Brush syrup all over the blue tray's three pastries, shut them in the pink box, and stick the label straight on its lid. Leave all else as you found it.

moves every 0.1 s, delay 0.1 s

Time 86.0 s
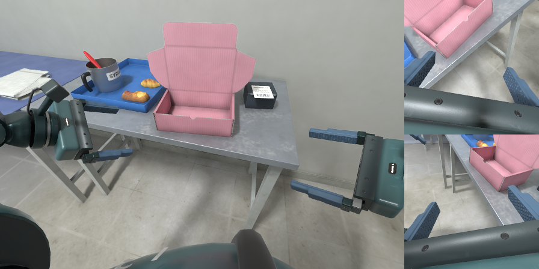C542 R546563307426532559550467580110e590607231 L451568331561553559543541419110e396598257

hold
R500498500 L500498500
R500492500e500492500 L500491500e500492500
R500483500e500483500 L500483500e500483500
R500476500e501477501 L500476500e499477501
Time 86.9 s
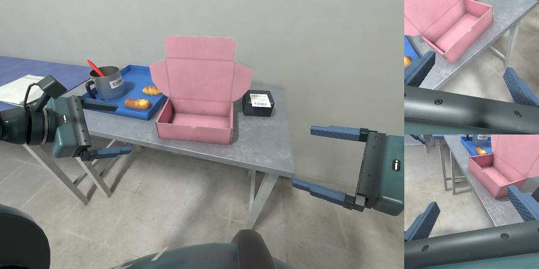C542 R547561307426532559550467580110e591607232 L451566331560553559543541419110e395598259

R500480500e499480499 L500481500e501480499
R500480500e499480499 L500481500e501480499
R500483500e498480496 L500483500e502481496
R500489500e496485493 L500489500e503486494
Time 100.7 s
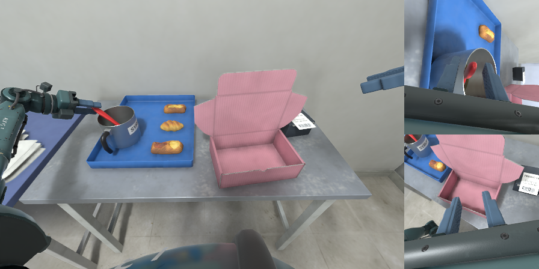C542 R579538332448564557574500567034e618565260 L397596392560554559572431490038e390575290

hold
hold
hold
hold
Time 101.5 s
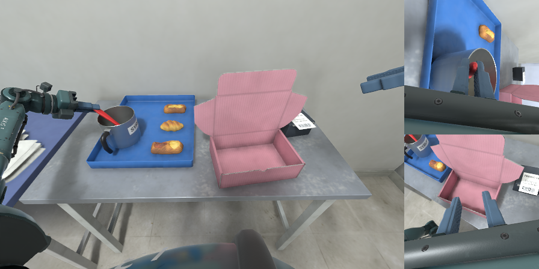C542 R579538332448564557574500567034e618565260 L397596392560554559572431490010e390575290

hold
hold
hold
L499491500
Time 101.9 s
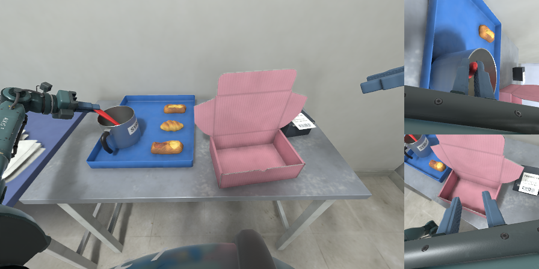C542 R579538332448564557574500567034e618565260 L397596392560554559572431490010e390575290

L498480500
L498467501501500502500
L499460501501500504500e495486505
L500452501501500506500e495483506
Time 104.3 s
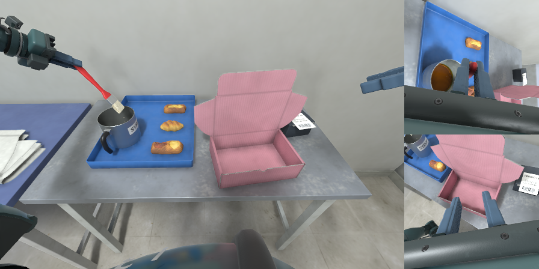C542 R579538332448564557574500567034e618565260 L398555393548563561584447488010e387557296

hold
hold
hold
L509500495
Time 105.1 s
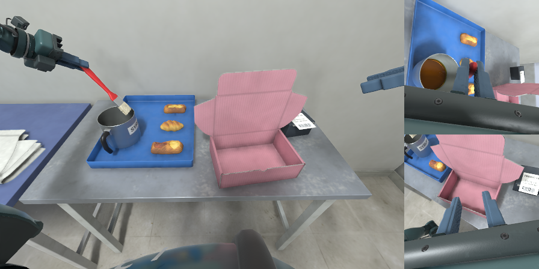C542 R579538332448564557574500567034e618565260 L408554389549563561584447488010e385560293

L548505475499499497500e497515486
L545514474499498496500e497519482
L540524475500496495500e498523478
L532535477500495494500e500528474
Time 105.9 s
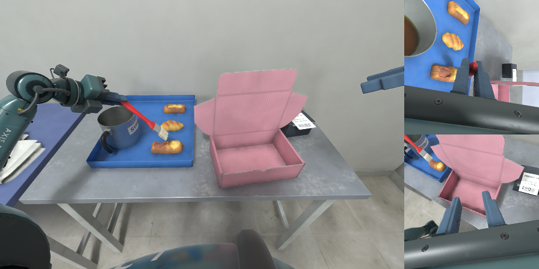C542 R579538332448564557574500567034e618565260 L437576370548557567577436499010e385580275

L507526491499496496500
L504513495500498498500
hold
L500501500
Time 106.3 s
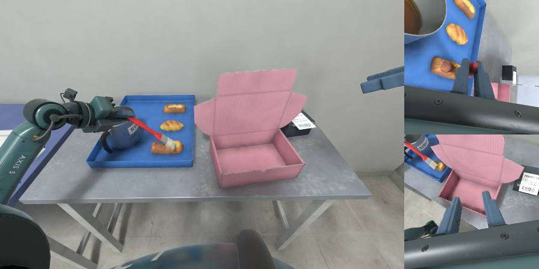C542 R579538332448564557574500567034e618565260 L440585367547555569573432503010e388588266

hold
hold
hold
hold
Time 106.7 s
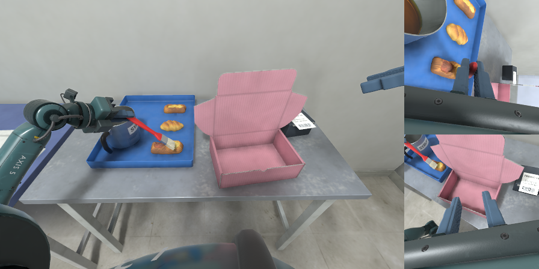C542 R579538332448564557574500567034e618565260 L440586367547555569574432503010e388588266

hold
hold
hold
hold
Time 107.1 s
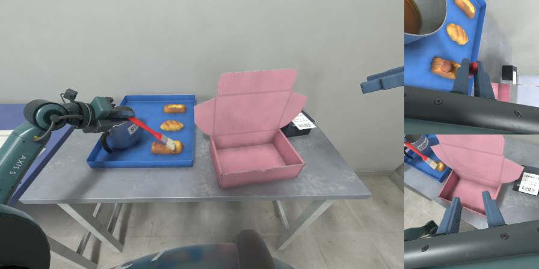C542 R579538332448564557574500567034e618565260 L440586367547555569574432503010e388588266

hold
L500504501
L501509501500499500500
L502512501
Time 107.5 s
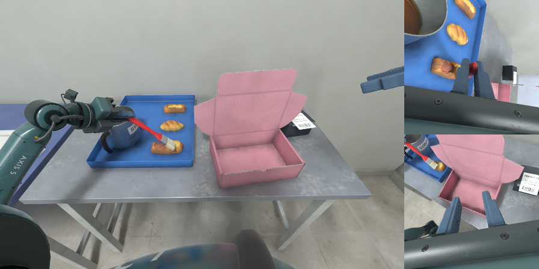C542 R579538332448564557574500567034e618565260 L440587367547555569574432503010e388589266

L503511500500499499500
L508510499
L512509497
L503503498
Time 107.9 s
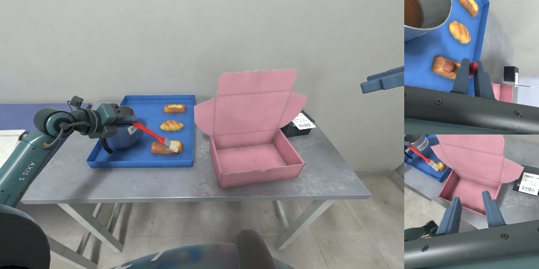C542 R579538332448564557574500567034e618565260 L442591367547554570573432504010e390591265

L489497499
L479494499500500501500
L477496499500500502500
L477497500500500503500
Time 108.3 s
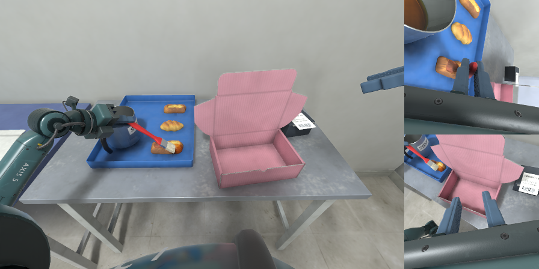C542 R579538332448564557574500567034e618565260 L437590366547555570574432504010e389590263

L477498500
L476499499500500502500
L476501498500499502500
L478502498500499502500
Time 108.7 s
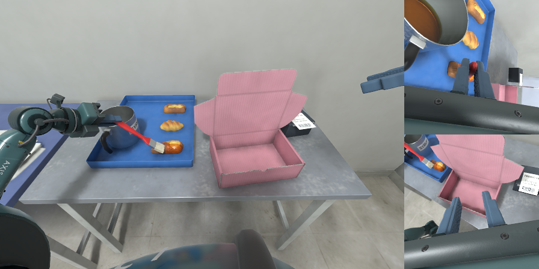C542 R579538332448564557574500567034e618565260 L428590366545556569575434504009e386588260

L479504499
L479508500500500501500
L480508500
L487499499
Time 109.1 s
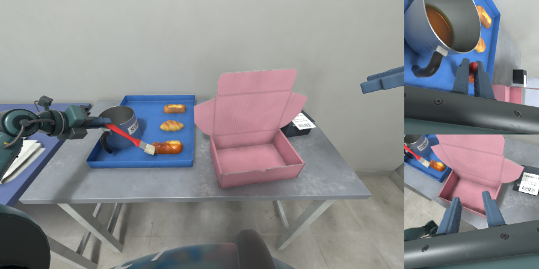C542 R579538332448564557574500567034e618565260 L419592365544557569576436504009e385587257

L495487500
L507478502500497500500
L517477504500494500500
L531486506500490499500
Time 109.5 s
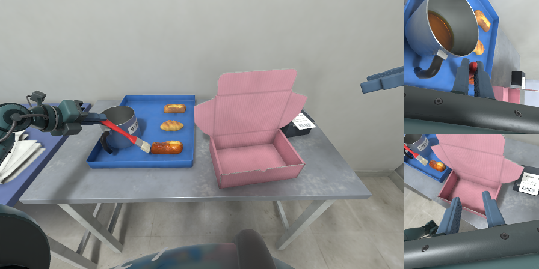C542 R579538332448564557574500567034e618565260 L419585366541557571576436508009e383584259

L541497508500488499500
L544504508500487498500
L541507507500488498500
L528511504501492497500
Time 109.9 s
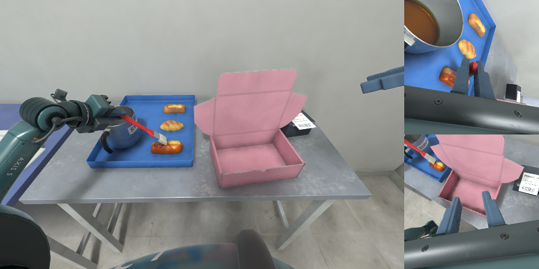C542 R579538332448564557574500567034e618565260 L434585369529557577574435520009e386586265

L515515502501496498500
L511516502501499498500
L511513503500500498500
L502504503
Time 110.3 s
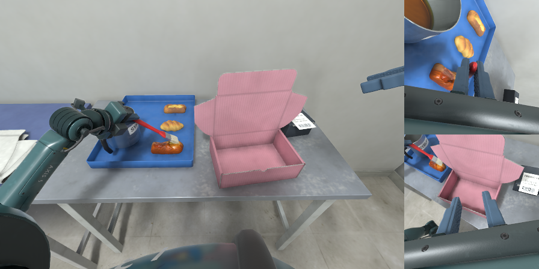C542 R579538332448564557574500567034e618565260 L442591370527555579570432523009e394593268

L490495502499500502500
L484490501498500506500
L485489501497500508500
L486489501497500509500
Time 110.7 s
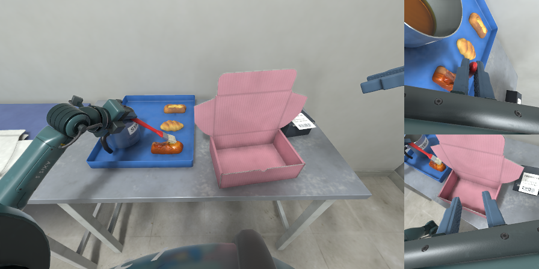C542 R579538332448564557574500567034e618565260 L437588371523558578574438524009e390589270

L487491502497500510500
L487492503497500510500
L487495504497500509500
L485499503498500507500
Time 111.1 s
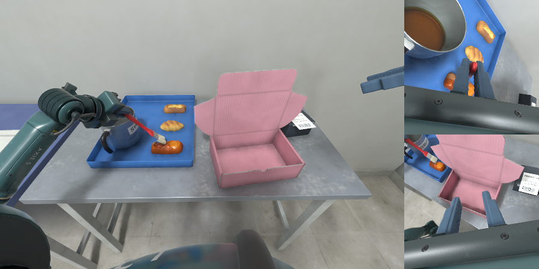C542 R579538332448564557574500567034e618565260 L432585372515564575582449527009e387583274

L483502501499500504500
L481506500
L481507499500500501500
L487497499
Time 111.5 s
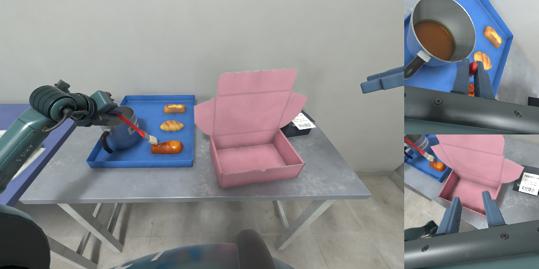C542 R579538332448564557574500567034e618565260 L424587372513565575584452527009e384582271

L493483500
L497469504500504500500
L497462508500509499500
L495461511500514497500
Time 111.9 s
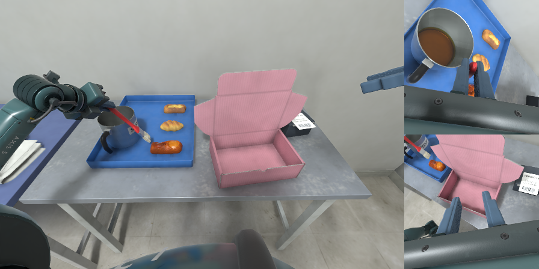C542 R579538332448564557574500567034e618565260 L422576374517566573585452522009e382576274

L495462514501517496500
L494464516501519496500
L492465516501519497500
L482468520501516497500e508483527
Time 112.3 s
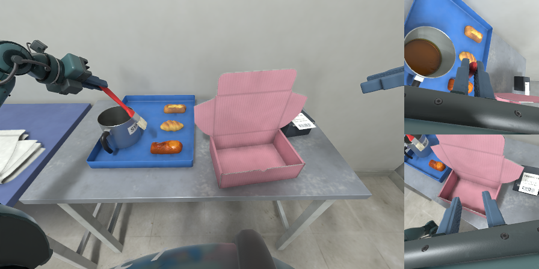C542 R579538332448564557574500567034e618565260 L419561380539564566585448500009e381567283

L471474524501513498500e512484530
L461486526501508499500
L456499526501503501500
L462517521
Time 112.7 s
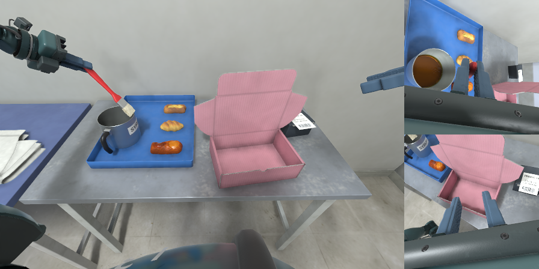C542 R579538332448564557574500567034e618565260 L405554390549563560583446488009e385560293

L474533514
L487544507
L495547503
L499547501
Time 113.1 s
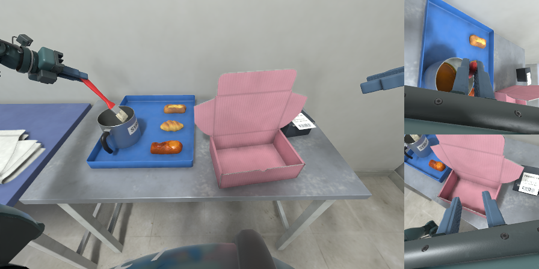C542 R579538332448564557574500567034e618565260 L398568393549563561584447488009e386562293

L500545500
L500538500e504517494
L500528500e504513496
L500515500e503507498
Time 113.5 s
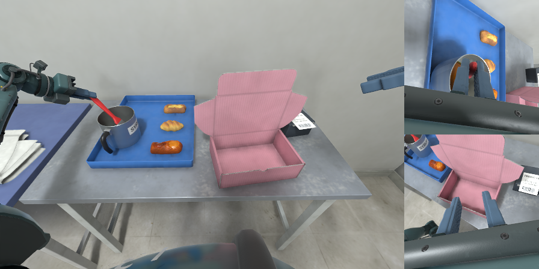C542 R579538332448564557574500567034e618565260 L398586394549563561584447488009e387571289

L499505499
hold
L500500500
hold
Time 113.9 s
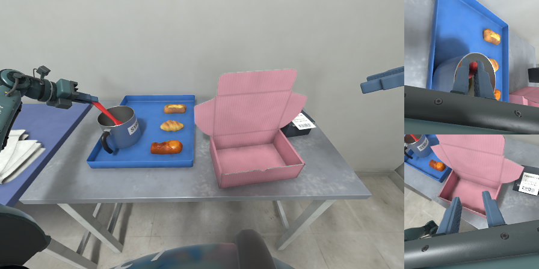C542 R579538332448564557574500567034e618565260 L398588393549563561584447488009e387571289

hold
hold
hold
hold
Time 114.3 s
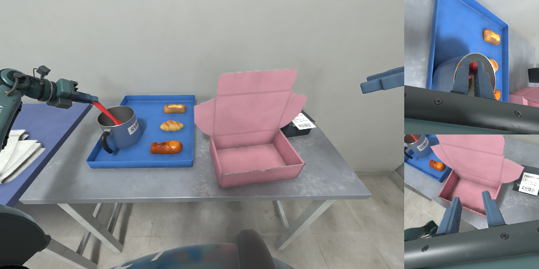C542 R579538332448564557574500567034e618565260 L398588393549563561584447488009e387571289

hold
hold
hold
L500491500
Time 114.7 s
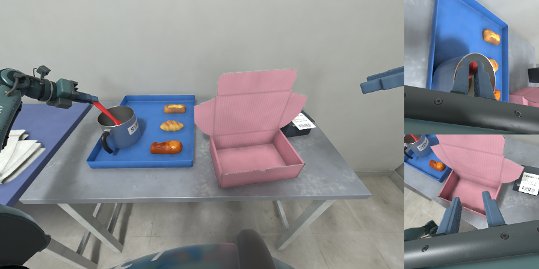C542 R579538332448564557574500567034e618565260 L398588393549563561584447488009e387571289

L500480500
L500465499
L501455499
L501449500
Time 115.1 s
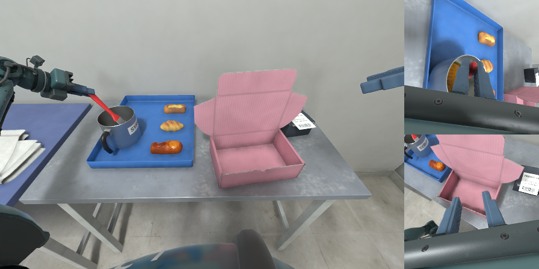C542 R579538332448564557574500567034e618565260 L398577393549563561584447488009e386568290

L503449501
L512454504e507483518
L524462508
L538478512500501499500
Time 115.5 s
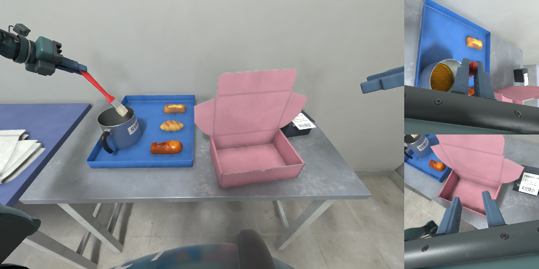C542 R579538332449564557574500567034e618565260 L401557395548563561584447488009e387559296

L546492515
L549506516500500498500
L547514515500500498500
L541526513500500497500
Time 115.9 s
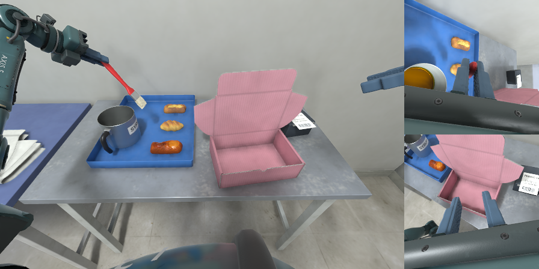C542 R579538332448564557574500567034e618565260 L419555401550562560583446488009e393559303

L534534511500499496500
L527543508499499496500
L521545506499499496500e512525496
L517547505499500496500
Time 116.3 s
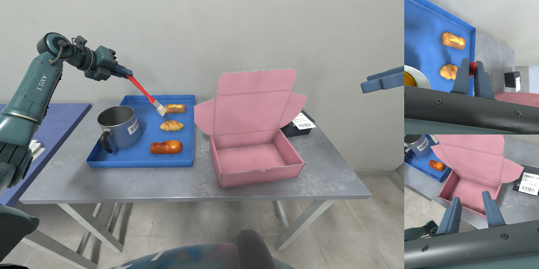C542 R579538332448564557574500567034e618565260 L433570405552560560581442489009e399567304

L513544505500499496500
L508535503500499496500
L504526501499500496500
L504521499499500495500
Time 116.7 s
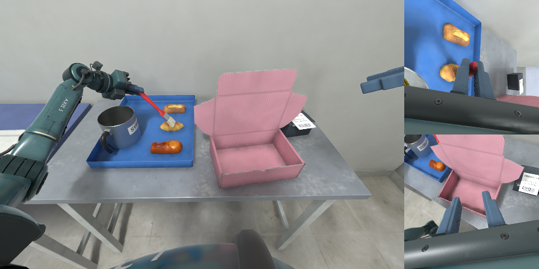C542 R579538332448564557574500567034e618565260 L438587407555557561577437490009e403576302

L505517498499500494500
L502502497500500497500
L498486498500500502500
L495484498501500508500
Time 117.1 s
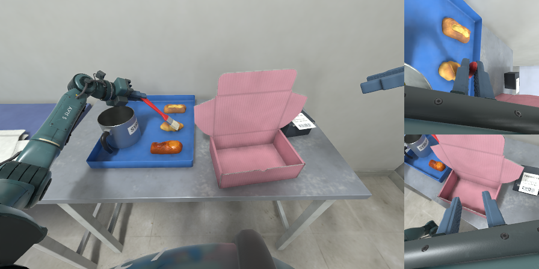C542 R579538332448564557574500567034e618565260 L439590406558555560574434490009e403578300

L494491497501500511500
L494494496502500512500
L493492497502500512500
L494493498502500512500
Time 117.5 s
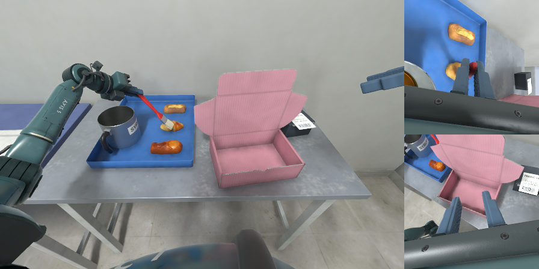C542 R579538332448564557574500567034e618565260 L437586405549562561583445489009e401576300

L494496498501500511500
L491502499501500508500
L487506500
L484507501500500502500
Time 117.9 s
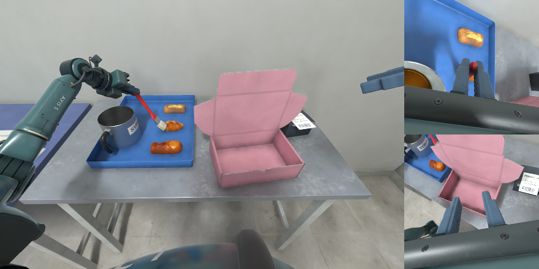C542 R579538332448564557574500567034e618565260 L433585404540567562589457488009e398573300

L484503501
L490493501
L496484501
L501479503500500497500
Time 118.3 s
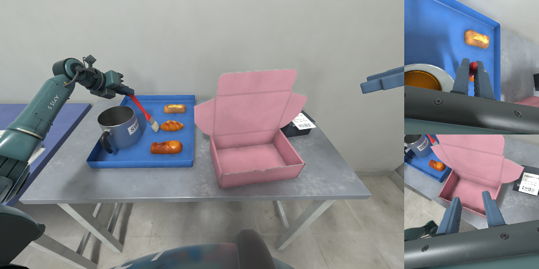C542 R579538332448564557574500567034e618565260 L428585404540568562590458488009e397572299

L504481507499500493500
L510494514498500488500
L514509520498500485500
L516519522498500483500
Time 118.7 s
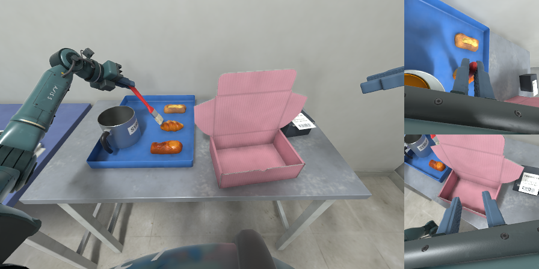C542 R579538332448564557574500567034e618565260 L431580409548563561584447489009e400569303

L515521521498500484500
L513521514499499490500
L510520507500499496500
L510517504
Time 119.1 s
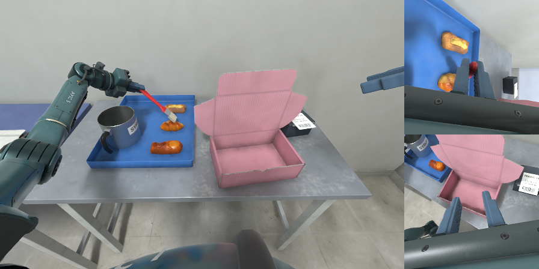C542 R579538332448564557574500567034e618565260 L437589416558555560573432491009e409571309

L512511504
L506498504500500500500e508500504
L496489501
L486492499
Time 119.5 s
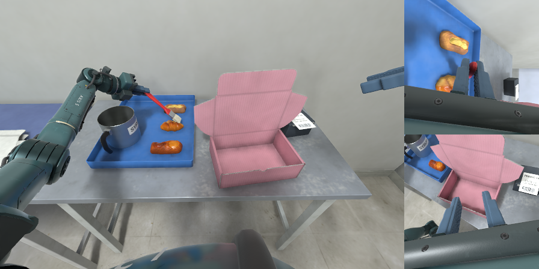C542 R579538332448564557574500567034e618565260 L439590417559554560573432491009e412572310

L480502499
L476505499
L476504499
L477504499
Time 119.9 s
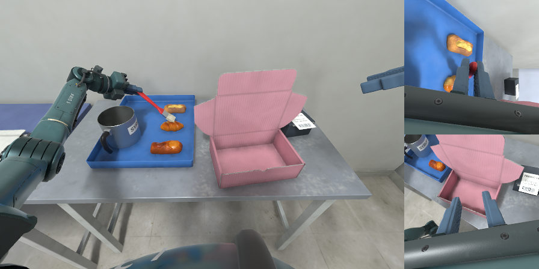C542 R579538332448564557574500567034e618565260 L430591417559554560572432490009e410570310

L479506499
L480508498
L481508498
L482507498
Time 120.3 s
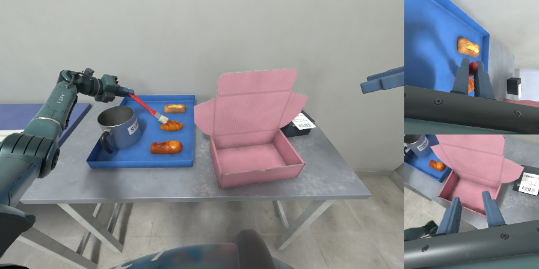C542 R579538332448564557574500567034e618565260 L422594416559554560572432490009e408568310

L485503498
L490494499
L495482500
L498470499500500501500
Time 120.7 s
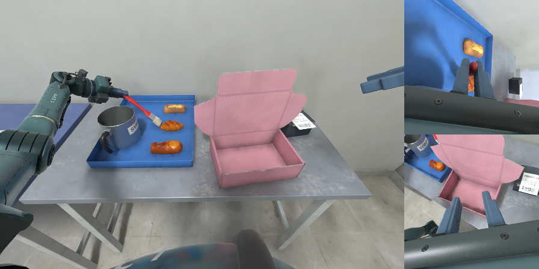C542 R579538332448564557574500567034e618565260 L417591415559554560572432490009e407565311

L499461497500500502500
L500454495501501505500
L499450493501501507500
L497449490501501508500
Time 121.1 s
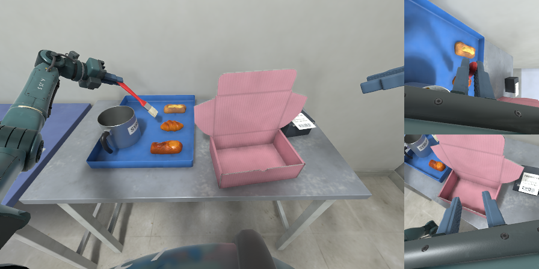C542 R579538332448564557574500567034e618565260 L417576414556557560576436490009e404562310

L494450487501501507500e491485498
L485458480501501506500
L475468473501501505500
L467481468501500504500
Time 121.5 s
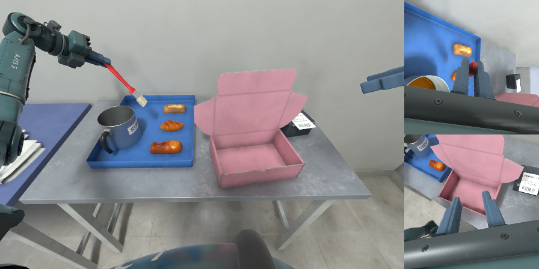C542 R579538332448564557574500567034e618565260 L412557407550562560582444488009e399556308

L465491467
L471497473500501501500
L479499481
L490500491
